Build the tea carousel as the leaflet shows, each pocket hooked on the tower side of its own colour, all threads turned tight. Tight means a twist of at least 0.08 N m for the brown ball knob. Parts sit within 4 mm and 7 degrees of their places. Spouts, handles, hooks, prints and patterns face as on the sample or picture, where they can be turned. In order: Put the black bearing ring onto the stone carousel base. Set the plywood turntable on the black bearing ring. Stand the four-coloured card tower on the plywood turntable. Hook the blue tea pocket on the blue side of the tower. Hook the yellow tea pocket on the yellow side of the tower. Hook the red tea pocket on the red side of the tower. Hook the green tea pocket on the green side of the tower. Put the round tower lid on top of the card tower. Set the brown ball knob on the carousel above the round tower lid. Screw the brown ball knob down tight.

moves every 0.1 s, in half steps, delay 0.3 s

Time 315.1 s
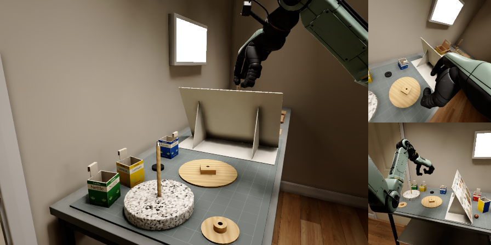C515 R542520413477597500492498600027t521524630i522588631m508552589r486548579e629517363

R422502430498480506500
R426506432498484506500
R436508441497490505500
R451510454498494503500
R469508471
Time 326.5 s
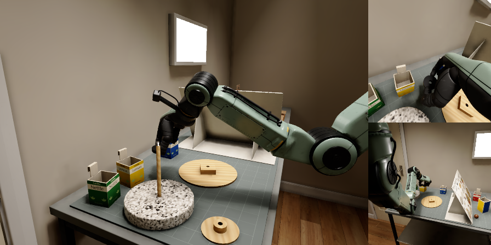C515 R483567415463593494483500599022t523528629i523584630m508554576r486551568e590554378

R507442412
R505462409
R503488422
R501506442
R502512470
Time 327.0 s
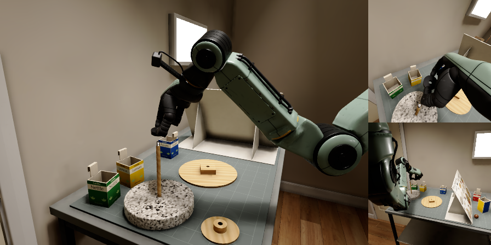C515 R486547393462592493483500599022t523528629i523584630m508554576r486551568e584549368

R500510493
hold
hold
hold
R502508501493500500500
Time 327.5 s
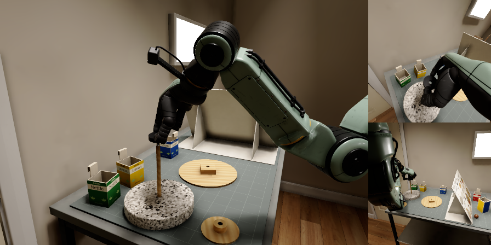C515 R486547380463593493483500599022t523528629i523584630m508554576r486551568e584549361

R503516502490500500500
R502518504493500500500
R501518503
R500514500
R498508499
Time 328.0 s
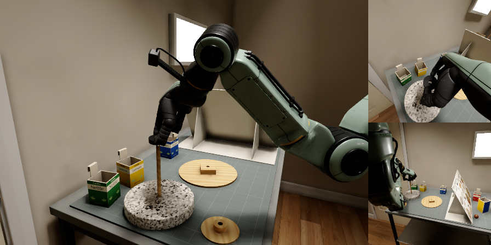C515 R486549380463592489483505598022t523528629i523584630m508554576r486551568e584549363

R501506498
R501508498
R502508501
R501504503
R501500503
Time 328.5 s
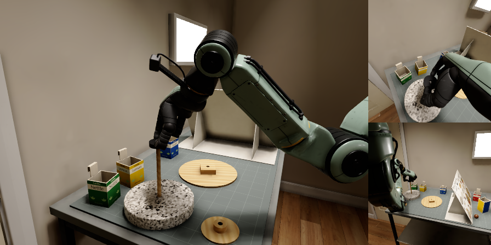C515 R486552380463592488483506598022t523528629i523584630m508554576r486551568e585550363

R501502503
hold
hold
R500512500
R500526500
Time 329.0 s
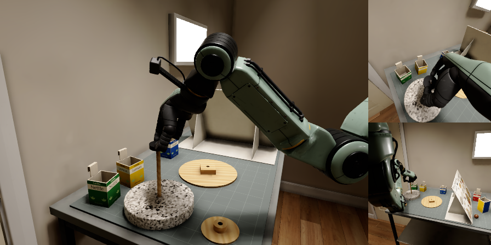C515 R486553380463592488483506598022t523528629i523584630m508554576r486551568e586551363

R499546502497500501500
R500562500
R502570501
R502572501498500499500
R500570500496500499500
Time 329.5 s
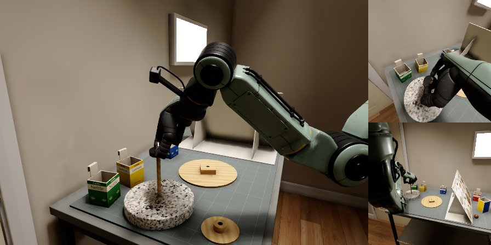C515 R486559380463592488483507598022t523528629i523584630m508554576r486551568e588553363

R500570500
R500562500
R502550501
R500532500
R500518500
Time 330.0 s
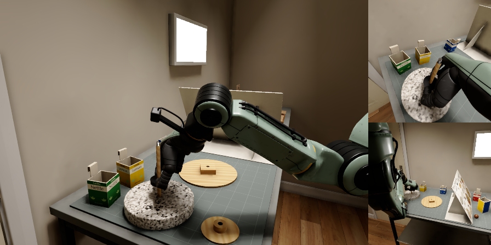C515 R486579380464592486483509598022t523528629i523584630m508554576r486551568e595559364

R500506500498500499500
hold
R500502500
hold
Rt500504498i500496499
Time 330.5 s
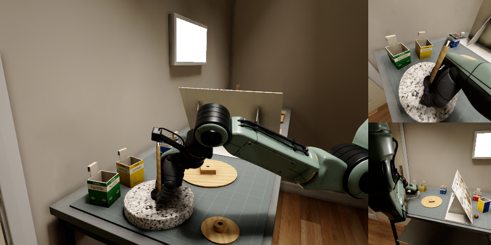C515 R486587380464592485483510598022t523528629i523584630m508554576r486551568e597560365

Rt500502500i500499500
R500502500500498500500t500499500i500501500
hold
R500502500500500500500t500498500i500501500
R500500500i500501500
Rt500496500i500503500
Rt499495502i499506502m500499504r500499503
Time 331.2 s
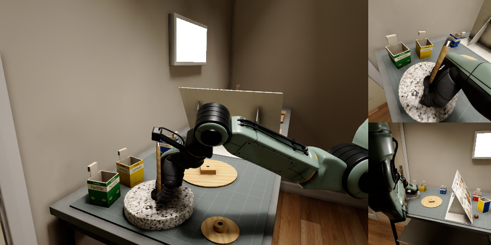C515 R486587380464592484483510598023t523527629i523585630m508554576r486551568e598561365

Ri499505502m500499508r500499506
Rm500498509r500499506
R502500501i499504502m500500507r500499507
R508496503i499504502m500500505r500499506
R520490506499502502500i499504502m500501504r500499505
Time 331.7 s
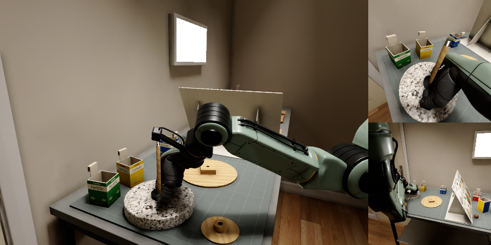C515 R486586379464592485483510598030t522522630i522589631m508552582r486550572e598560365

R534482518499504504500
R543480529502504508500i500499500
R550486544502506511500i500498499
R550492551501506513500
R539494542500506510500
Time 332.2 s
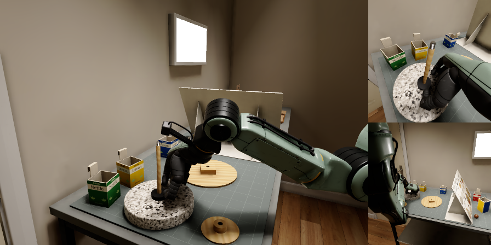C515 R492583382461591485484509598032t522521631i521593633m508553589r486549579e601563366

R527496528502504508500
R514498515
R507500507
R501500503500502500500
hold
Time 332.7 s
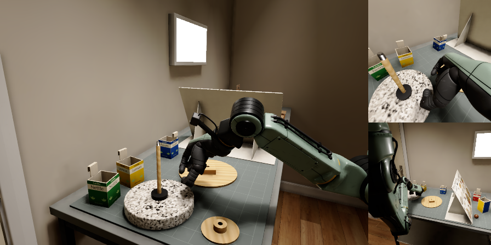C515 R502581393452587488488507599031t522521631i521591632m508553589r486549579e613570369

hold
hold
Rt500499502i500502503
Rt500493510i498510512
Rt503481517i498523517
Rt499471515i499525513
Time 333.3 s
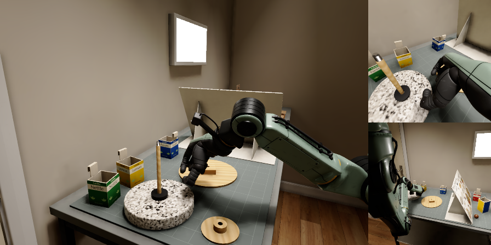C515 R502581394452587489489507599031t522521631i521591632m508553589r486549579e614570370

Rt500474507i500519505
Rt497485500
Rt497494499i500505499
hold
hold
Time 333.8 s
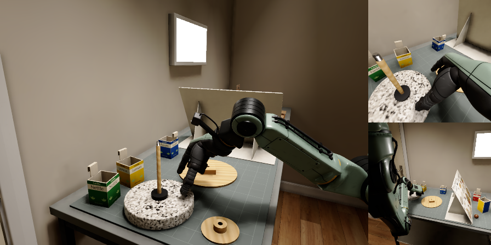C515 R502581394452587489489507599078t522490649i519622649m508553589r486549579e614570370

R508496506t500505501i500496501
R515490513t500509501i500491501
R528486526499502504500t500512501i500489501
R539488542502504508500t500512500i500489500
R554492556503506514500t500511500i500490500
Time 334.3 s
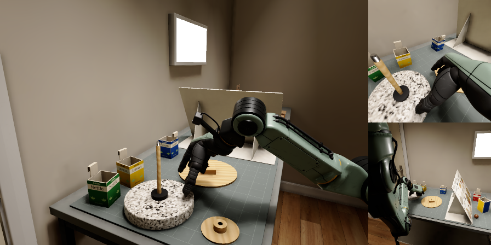C515 R504581394452587489489507599078t520490648i519622649m508553589r486549579e615570370

R561494566502510518500t500511500i500490500
R565496571502512521500
R565496571504510522500t500506500i500494500
R561496566505510521500t500504500
R556496560505510518500t500501500i500498500
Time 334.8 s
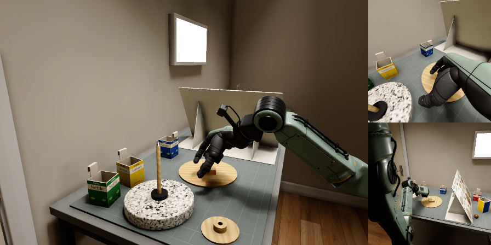C515 R516578409441580493494505600051t520508648i519604650m508553589r486549579e627575373

R542502548504508515500t500501500i500498500
R527508535502506511500i500499500
R510508517501504506500
R501506506502502501500
hold
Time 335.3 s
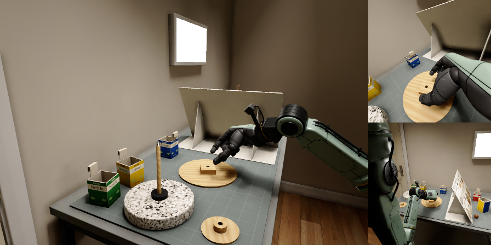C515 R530577426428569500501501600045t520512649i519600650m508553589r486549579e647579372

hold
hold
R494510498
R487522498t500502500i500498500
R480536501t500505500i500495500
R477544501t500505500i500495500
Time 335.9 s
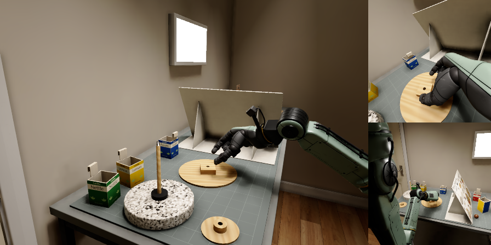C515 R531578427427568502503500600044t520512648i519599650m508553589r486549579e649579372

R480538501t500505500i500495500
R486526500t500504500i500495500
R494514498t500504500i500495500
Rt500504500i500496500
Rt500504500i500501500
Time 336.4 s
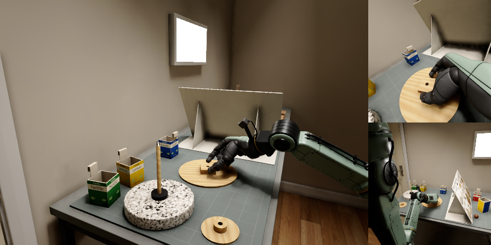C515 R526587427427568502503500600037t520517648i519594650m508553589r486549579e648579372

R500500500i500501500
Rt500504500
Rt500502500i500496500
Rt501512498i502486498m500500497r500500498
Rt502521496i503478496m500500496r500500496
R500498500t502524494i503476494
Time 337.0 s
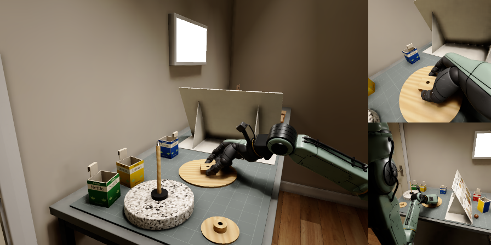C515 R525589427427568502503500600030t519523649i520592650m508553589r486549579e647579372

R500488500t502526494i503475494m500500496r500500497
R498472499m500500496r500500497
R492448490m500500496r500500497
R484428477500498500500m500500496r500501497
R473416465m500500496r500501497
R467412456
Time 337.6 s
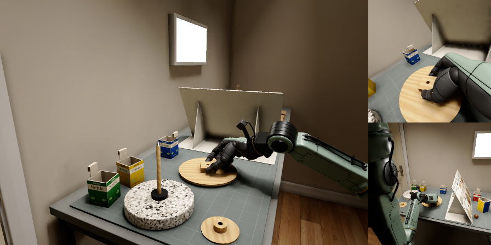C515 R525586427427568502503500600027t519525648i520589650m508553583r486549575e647579372

R465410452500498500500m500500497r500501497
R465410452
R467410453m500501498r500501497
R468408451500498500500
R464416446
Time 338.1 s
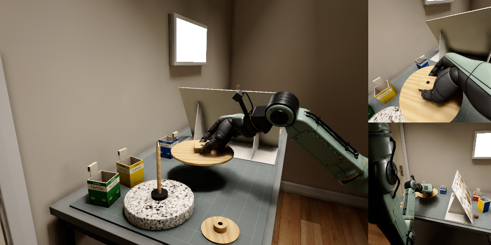C515 R518563417427568501502500600027t519525648i520589650m508553578r486550570e632576374

R456426441499498502500
R446452431
R436478424
R432496422
R434506426500500500500
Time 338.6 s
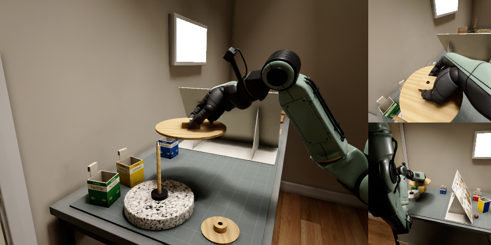C515 R508540402427568500500500600027t519525648i520589650m508554576r486551567e610568370

R450514442
R467518460
R485514480
R496508495
hold
